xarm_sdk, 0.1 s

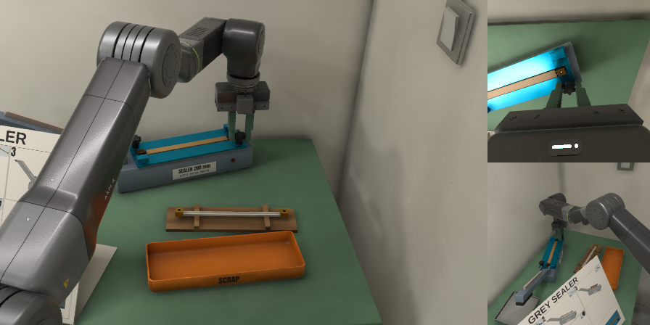R 822 19 87, 0 0 -100, 53 -85 0, 24. Base. Camera -238 -389 780, 78 29 -56, 38 -92 5
arm.set_servo_cartesian([821.6, 19.3, 86.8, 179.9, 0.0, 32.2])
arm.set_gripper_position(187)
base.move(0.0, 0.0, 0.0)

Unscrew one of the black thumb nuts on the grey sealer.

arm.set_servo_cartesian([821.4, 19.5, 86.7, 180.0, 0.1, 35.2])
arm.set_gripper_position(3)
